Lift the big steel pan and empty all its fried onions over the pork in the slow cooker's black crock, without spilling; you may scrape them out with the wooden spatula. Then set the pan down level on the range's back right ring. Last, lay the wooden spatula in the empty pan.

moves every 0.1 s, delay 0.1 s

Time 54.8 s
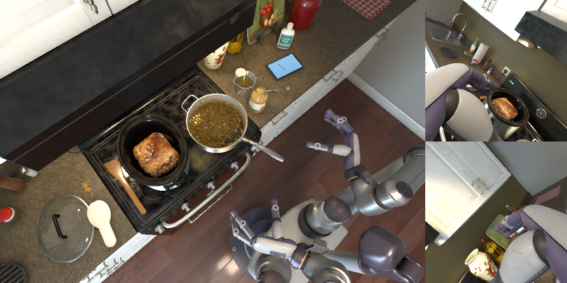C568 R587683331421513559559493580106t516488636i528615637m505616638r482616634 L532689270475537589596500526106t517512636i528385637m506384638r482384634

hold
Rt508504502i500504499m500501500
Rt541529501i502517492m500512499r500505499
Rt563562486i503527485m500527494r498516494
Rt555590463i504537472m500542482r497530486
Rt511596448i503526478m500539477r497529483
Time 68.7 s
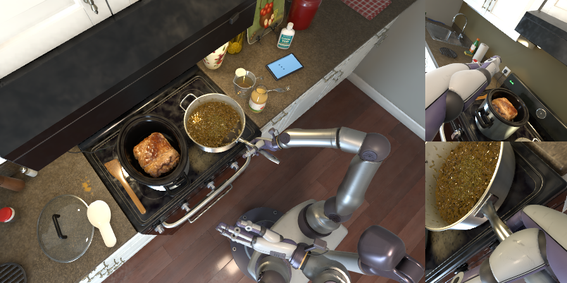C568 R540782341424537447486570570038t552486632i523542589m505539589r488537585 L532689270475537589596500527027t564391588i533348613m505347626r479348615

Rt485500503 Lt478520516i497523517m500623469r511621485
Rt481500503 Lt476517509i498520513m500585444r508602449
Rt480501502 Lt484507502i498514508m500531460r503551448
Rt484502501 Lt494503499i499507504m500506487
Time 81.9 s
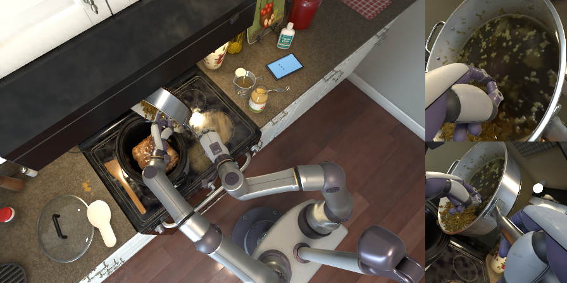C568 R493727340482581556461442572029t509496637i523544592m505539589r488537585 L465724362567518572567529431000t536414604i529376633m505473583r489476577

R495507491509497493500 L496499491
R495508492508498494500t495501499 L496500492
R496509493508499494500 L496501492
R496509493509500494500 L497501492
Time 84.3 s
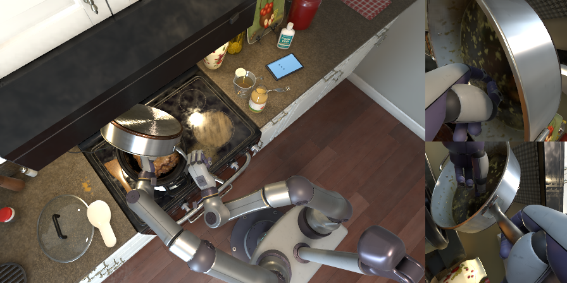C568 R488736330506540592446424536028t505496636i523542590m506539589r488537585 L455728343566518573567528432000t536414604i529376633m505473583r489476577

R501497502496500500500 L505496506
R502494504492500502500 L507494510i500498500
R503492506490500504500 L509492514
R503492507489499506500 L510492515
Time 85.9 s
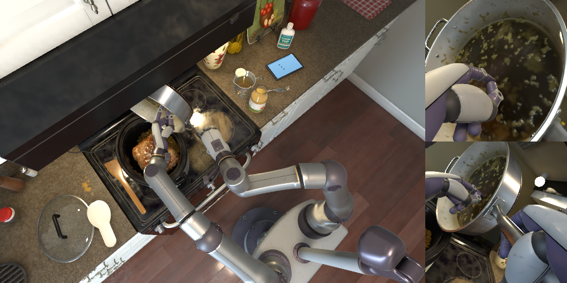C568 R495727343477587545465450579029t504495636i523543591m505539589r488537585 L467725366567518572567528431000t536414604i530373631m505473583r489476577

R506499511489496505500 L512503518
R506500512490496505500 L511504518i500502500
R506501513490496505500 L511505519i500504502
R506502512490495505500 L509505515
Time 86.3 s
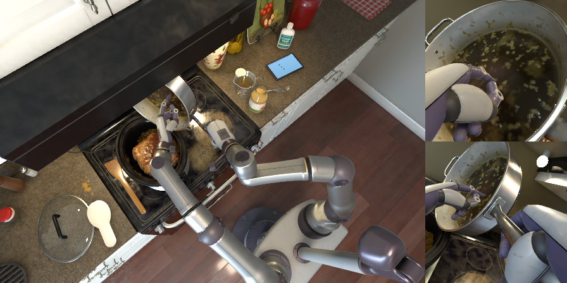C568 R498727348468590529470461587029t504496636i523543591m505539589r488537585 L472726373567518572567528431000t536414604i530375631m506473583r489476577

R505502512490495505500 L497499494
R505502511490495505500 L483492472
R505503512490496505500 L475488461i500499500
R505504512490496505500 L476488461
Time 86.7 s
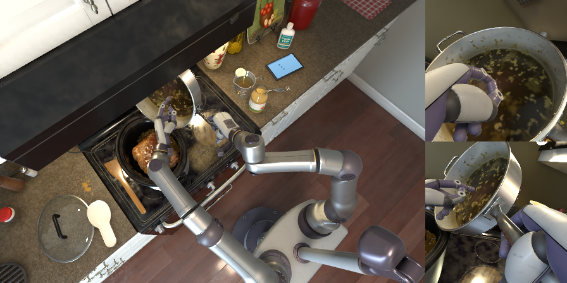C568 R501728353459590513473474593029t504496636i523543591m506539589r488537585 L466724365567518572566528431000t536414604i529378633m505473583r489476577

R504505511490495506500 L476487460i500498500
R504506511490495507500 L478489460
R503506510490495507500 L482490459
R503506509490494507500 L488491458
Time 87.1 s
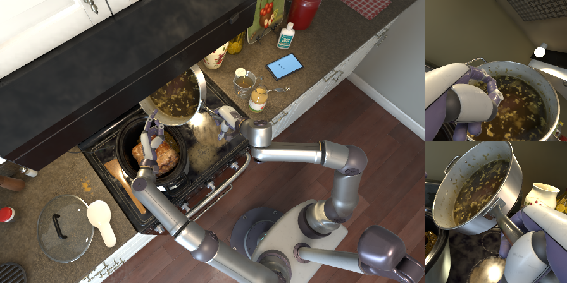C568 R504731358450586496475490596029t505496636i523543591m506539589r488537585 L457719347567518572566528431000t536414604i529376633m505473583r489476577

R503505509491494508500 L495494457
R503504510492494509500 L501495456
R504500511493494508500 L506496455
R505494512494494508500 L509498457
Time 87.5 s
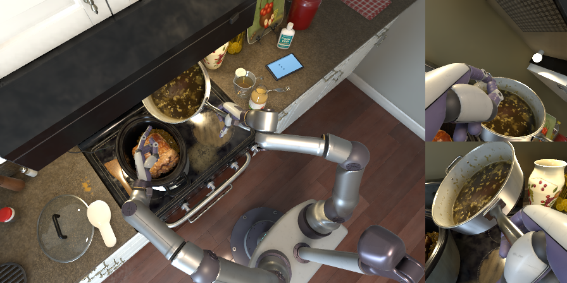C568 R506734362442578479475508597029t506495636i523543591m506539589r488537585 L456716328567518572567528431000t536414604i529376633m505473583r489476577

R507491512495494509500 L506499473
R508490513496495510500 L502499491
R509491512496496511500 L500500500
R510492511496496512500
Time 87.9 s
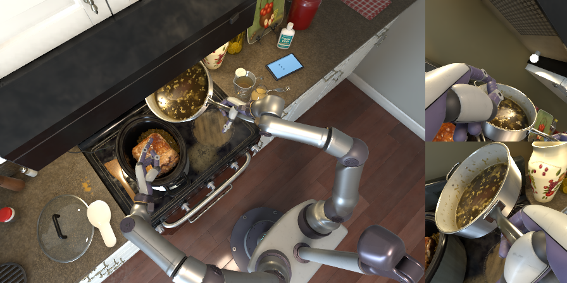C568 R509734366436569465474523594030t507495636i523544592m506539589r488537585 L457716321567518572566528431000t536414604i529376633m506473583r489476577

R512493512497497512500
R513495512497498513500
R513498512496500514500
R513498512497501514500
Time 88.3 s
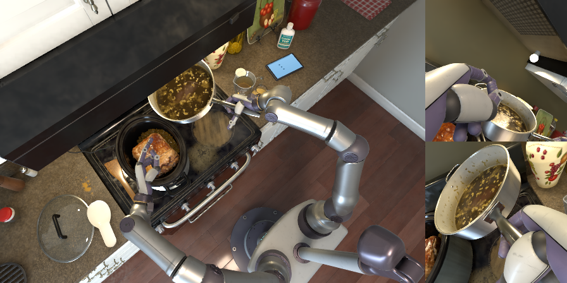C568 R515734370432557454470536588030t507495636i523544593m505539589r488537585 L457716321567518572566528431000t536414604i529376633m506473583r489476577

R513499510497501514500
R512498509497500515500
R511498507498500514500
R509497506499500513500
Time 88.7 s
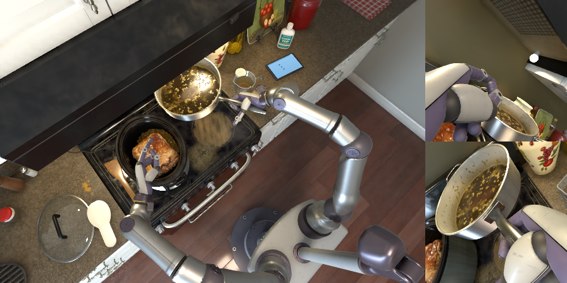C568 R521736373426543448469546583030t507495637i523544593m505539589r488537585 L457716321567518572566528431000t536414604i529376633m506473583r489476577

R506496504501499512500
R502495503504499511500
R500495501506499510500
hold
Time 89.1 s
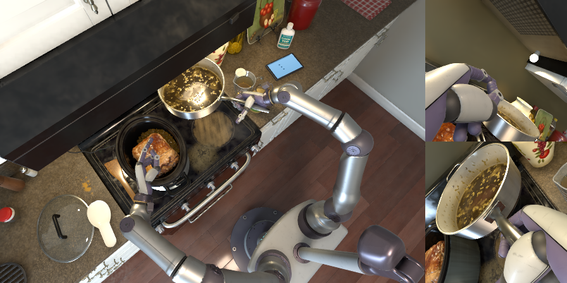C568 R523736374424537447468550580030t507496637i523544593m506539589r488537585 L457716321567518572566528431000t536414604i529376633m505473583r489476577

R499494499509499511500
R499494499511499513500
hold
hold
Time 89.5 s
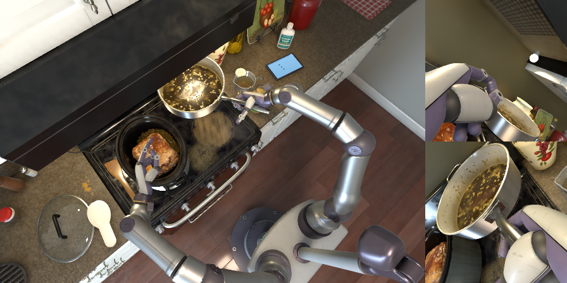C568 R523736374423536448466546582030t507496637i523544594m505539589r488537585 L457716321567518572566528431000t536414604i529376633m506473583r489476577

R495514499507502510500 L506503488499500510500
R492532499506504512500 L512506476497501519500
R492540499504506511500 L512508472496501523500
R492537500503507509500 L508511475496502523500
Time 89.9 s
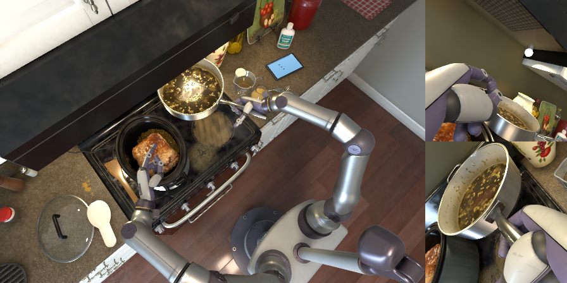C568 R520749374420534451467543584030t507495637i523545594m506539589r488537585 L461719313562535570558541429000t536414604i529376633m506473583r489476577

R491534500502507509500 L506511475497502523500
R492533503501507508500 L505513477497503523500
R494528507501506508500 L504513477496504523500
R496524510 L501513478496504522500
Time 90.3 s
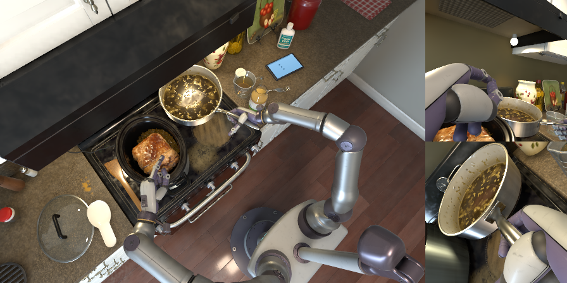C568 R516766373416531456471543586030t508495637i523545594m506539589r488537585 L462725302548557566538555425000t536414604i529376633m506473583r489476577

R497521510 L500514478496505522500
R498518510501503505500 L499515478496505523500
R497514510500503504500 L496516480496505522500
R496509507500501502500 L495515481496506522500
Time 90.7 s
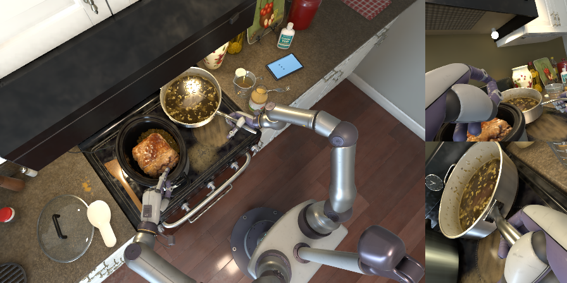C568 R516776374414529457472544586029t504495636i523543594m506539589r488537585 L460733293529574561513560421000t536414604i529376633m506473583r489476577

R497506505500501500500 L493517482496507522500
R498504503499501498500 L492517482496507522500
R498503502498500495500 L490518483496507521500
R498501502496500494500t499501500 L489518485496508521500
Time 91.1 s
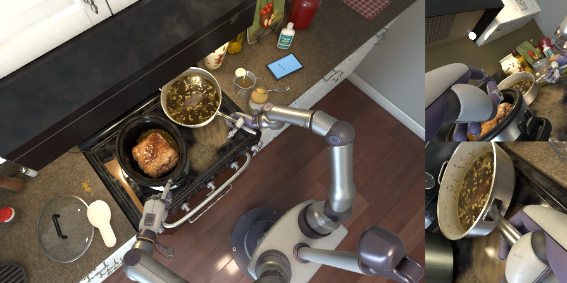C568 R516779375416531456474549584026t502497636i523541591m505539589r488537585 L456740285508583555484556418000t536414604i529376633m505473583r489476577

R496500501495501493500 L487519486496509521500
R495499501494501493500 L486518486496509520500
R492500501493501494500 L484519487495510520500
R491501501493502495500 L483519489495510520500
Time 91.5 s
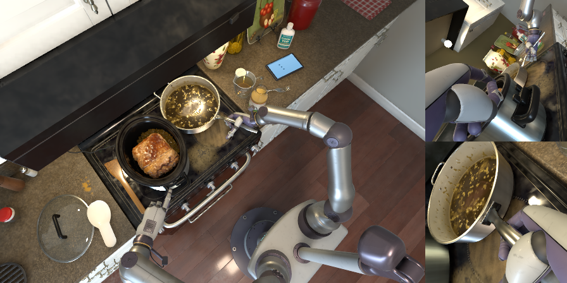C568 R514779374420534451478560577026t501497636i523541592m506539589r488537585 L449749278489586550457542420000t536414604i529376633m505473583r489476577

R496503499496502496500 L482520489496511520500
L480520490496511520500
L479520492496511520500
L479521494496512519500
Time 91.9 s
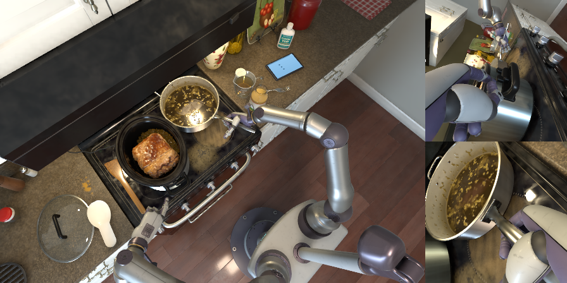C568 R512779374420534451480563575027t501497636i523542591m505539589r488537585 L439758274471582550434521428000t536414604i529376633m506473583r489476577

L477522496495513518500
L477522498496512517500
L485514499498507511500
L495504500
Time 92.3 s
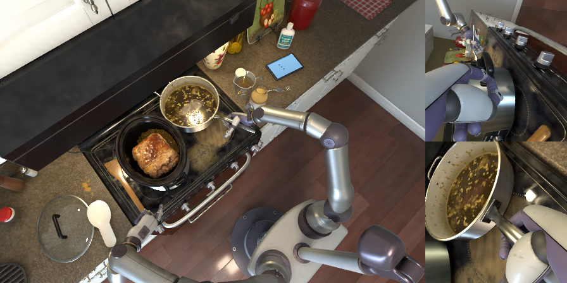C568 R512779374420534451481563575027t501497636i523542591m505539589r488537585 L430766273461576552421501439000t536414604i529376633m505473583r489476577

L500499500499500500500
hold
L500500500500500500500
hold
R500503500495500493500t502501501i500500499m500500501r500500501
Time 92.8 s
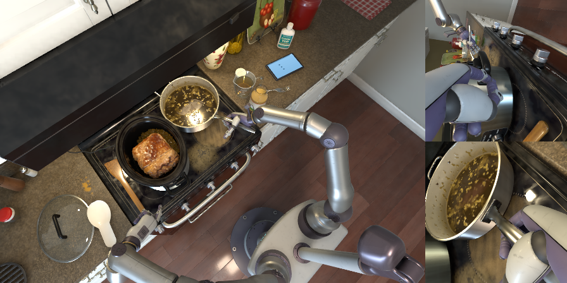C568 R512779374420534451481563575027t501497636i523542591m506539589r488537585 L430766273461577551420500439000t536414604i529376633m505473583r489476577

Rt535519504i500507511m500507515r500507514
Rt565545495i502526528m500528534r498527533
Rt571570474i503546532m500559541r496552538
Rt541582453i504548523r497544526
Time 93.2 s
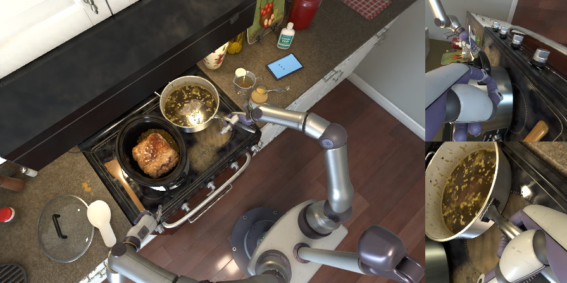C568 R512779374421536450484567572015t552525638i524557611m506555614r488552609 L430766273461577551420500439000t536414604i529376633m506473583r489476577

Rt508566457
Rt493536475m500514501r499514502
Rt492516489r499509501
Rt494506496
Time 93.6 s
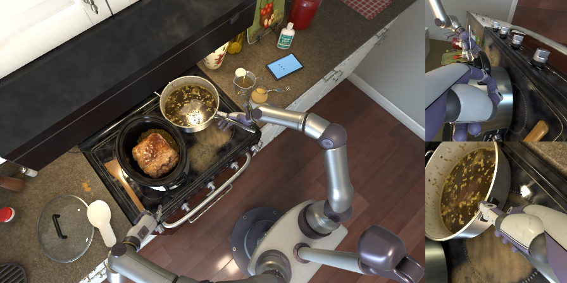C568 R512780374422536449484568572000t575601591i527597626m505601633r484592627 L430766273461577551420500439000t536414604i529376633m505473583r489476577

hold
Lt500507509i500502501m500499501
Lt497529526i499505503m500497505r500499502
Lt489570535i499508504m500495510r500497506
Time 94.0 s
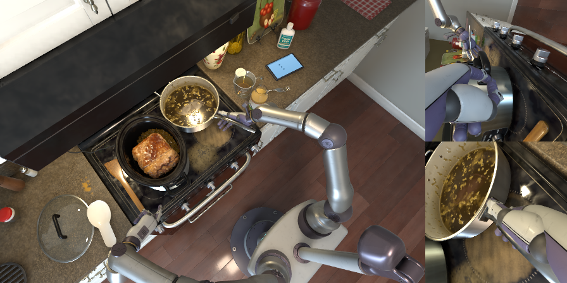C568 R512780374422536449484568572000t571605588i527597626m505603633r484596627 L430766273461577551420500439000t536417609i529377633m505472584r489476577

Lt486582524i499508503m500495510r500495509
Lt485564508m500496508r500495509
Lt490537496m500496506
Lt494517496m500497504
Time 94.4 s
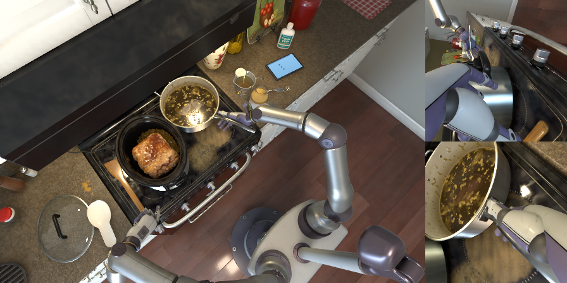C568 R513780374422536449484568572000t571605588i527597626m506603633r484596627 L430766273461577551420500439058t520501639i528385637m506466595r489470586

hold
Lm500499501
hold
Ri499490498m500488499r501489498
Ri498483496m500480497r502481496
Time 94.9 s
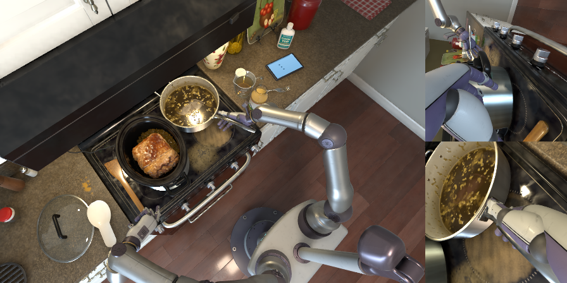C568 R513780374422536449484568572000t571605588i527597626m506603633r484596627 L430766273461577551420500439071t516512636i528386637m505464598r489470588

Ri498483496m500480496r502482496
Ri499483494m500482494r501482494
Ri499484493m500483492r501483492
Ri499485492m500484491r501484491
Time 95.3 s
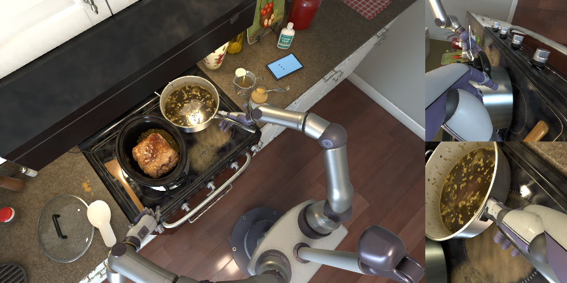C568 R513780374422536449484568572000t571605588i525575620m506578628r486572621 L430766273461577551420500439071t516512636i528386637m506464598r489470588

Ri499486491m500485490r501486490
Ri499487490m500486489r501486489
Ri499486488m500485487r501486487
Ri499486487m500485486r501486486
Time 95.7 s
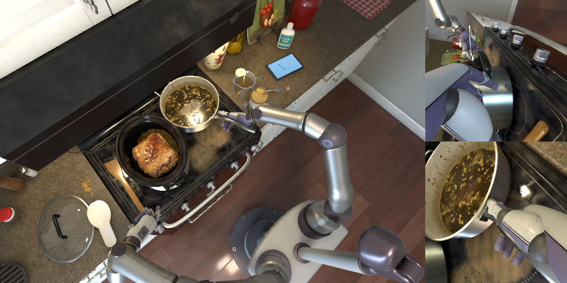C568 R513780374422536449484568572000t571605588i524557609m506558614r488553608 L430766273461577551420500439071t516512636i528386637m505464598r489470588

Ri499486485m500485484r501486484
Ri500494494m500493493r500494494
Ri500501500m500501500r500501500
Rt498501499i500500499m500500499r500501500
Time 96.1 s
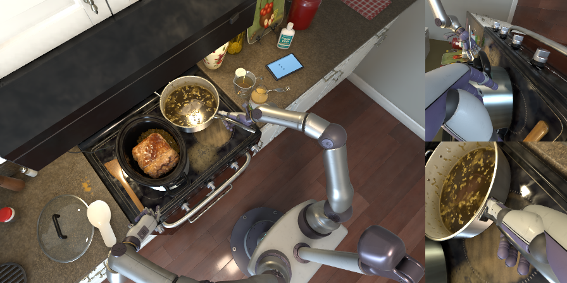C568 R513780374422536449484568572000t571605588i523543595m506542600r488539594 L430766273461577551420500439071t516512636i528386637m505464598r489470588

Rt496502499i500500498
Rt495503499m500499497r500499498
Rt494503499i500499496m500499496r500499497
Rt495502499m500499496r500499497
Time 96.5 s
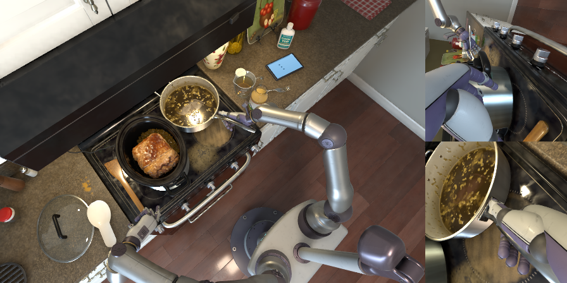C568 R513780374422536449484568572000t566607587i523543594m506543598r488540593 L430766273461577551420500439071t516512636i528386637m506464598r489470588

Rt496502499i500498495m500498495r500498496
Rt497501499i500498495m500498495r500498496
Ri500499495m500498494r500499496
Rt498501500i500499495m500499494r500499496
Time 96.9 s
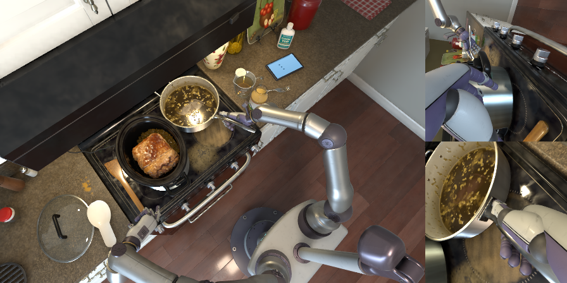C568 R512780374422536449484568572000t561610586i523541587m506540590r488538587 L430766273461577551420500439071t516512636i528386637m505464598r489470588

Rt498501500m500499496r500499497
Rm500499497
Rr500500498
Rr500500498
R499499501501501502500m500500497
R498499503503503504500r500500498
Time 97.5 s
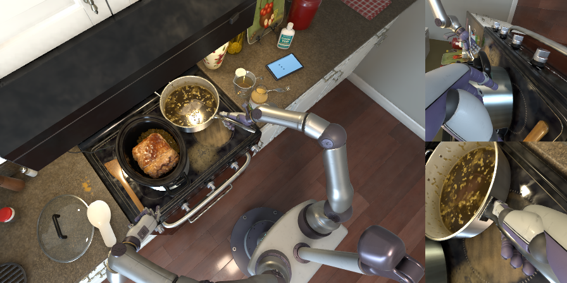C568 R512780374421536450484567572000t559610586i523540586m505539588r488537584 L430766273461577551420500439071t516512636i528386637m506464598r489470588

R498499504503505504500i500500498m500500497
R498499504502506503500i500500499m500500499r500501500
R497499505502507503500i500500499
R497499506502508503500m500500498r500500499
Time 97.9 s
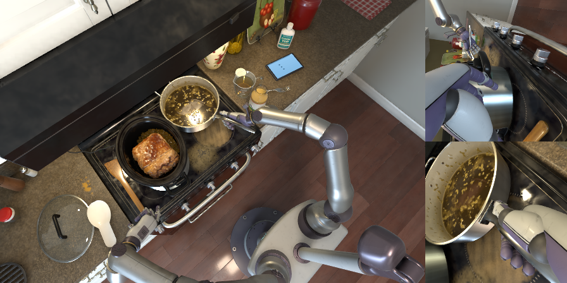C568 R512780375418536455487565575000t559610586i523539588m505538587r488537585 L430766273461577551420500439071t516512636i528386637m506464598r489470588

R496499506501509503500i500500498
R496498506500509503500i500500497m500500497
R496498505499507501500i500500497r500500498
R497499504498504499500i500500490m500499494r500499496
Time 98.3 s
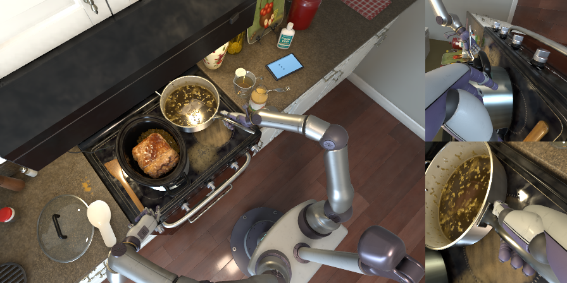C568 R511780375417536458491567574000t559610586i522538590m505538586r488536584 L430766273461577551420500439071t516512636i528386637m506464598r489470588

R498499505499504499500i500500489
Ri500500490r500499496
Ri500500492m500499494r500499496
Ri500500492r500499496
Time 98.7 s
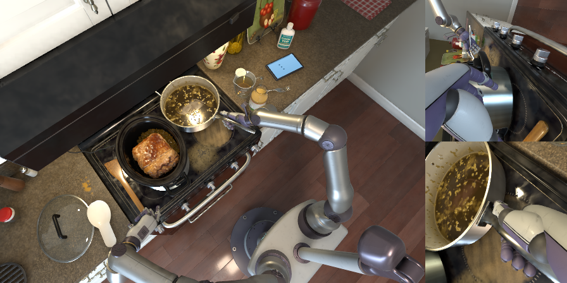C568 R511780376418537457494569572000t559610586i523537585m505535583r489534581 L430766273461577551420500439071t516512636i528386637m506464598r489470588

R499498504t509494501i500499495m500499498r500499498
Rt508494500
Rt509494499
Rt522486501
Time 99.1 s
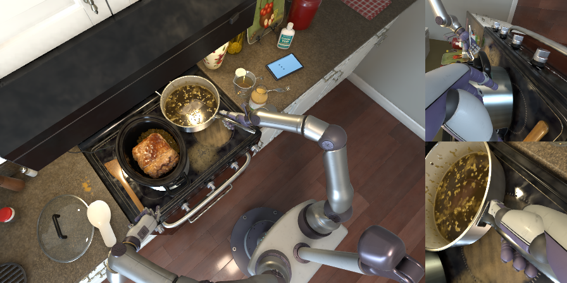C568 R511781376418537457494569572000t567605586i522536585m505534582r489533580 L430766273461577551420500439071t516512636i528386637m505464598r489470588

Rt528480502
Rt527479502
Rt525475499
Rt522473496
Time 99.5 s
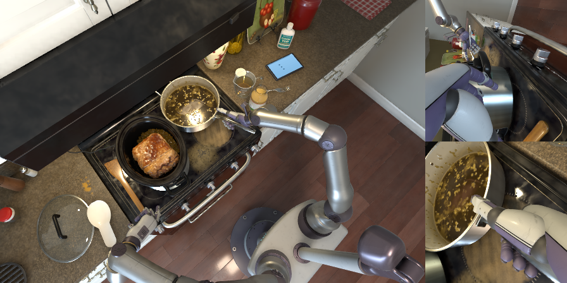C568 R511781376418537457494569572000t599581588i522536585m505534582r489533580 L430766273461577551420500439071t516512636i528386637m505464598r489470588

Rt518476495
Rt513478495
Rt511478494
Rt509479493
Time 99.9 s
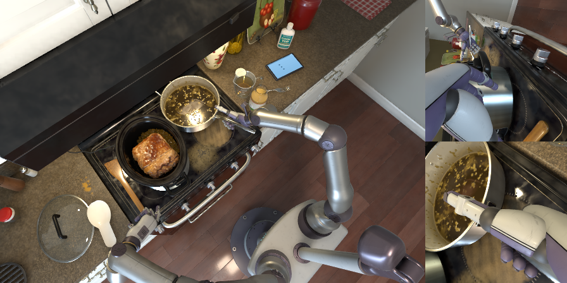C568 R511781376418537457494569572000t619552581i522536585m505534582r489533580 L430766273461577551420500439071t516512636i528386637m506464598r489470588

Rt508479493
Rt503475500
Rt499471503
Rt497474504
